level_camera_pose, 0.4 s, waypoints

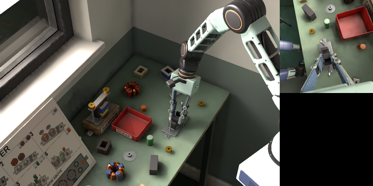R 108 1316 1127, -18 94 -28, -85 0 53, 26. Camera 2120, -2 72 69, 100 3 0
R527829532482594472415500553026

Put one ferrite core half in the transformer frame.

R527830532482594472415500553017
